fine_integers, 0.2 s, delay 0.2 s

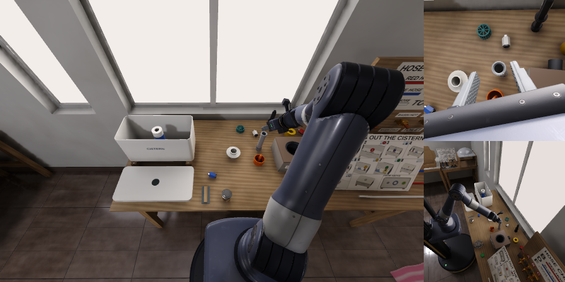R 588 -134 215, 53 20 -82, 36 -93 0, 55. Base. Camera 17 153 802, 63 0 -77, 0 -100 0
58846,-13397,21509,-28494,-5246,-8917,5536,0,0,0

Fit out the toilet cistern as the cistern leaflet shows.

59230,-13348,20531,-28495,-5247,-8912,5536,0,-2,1
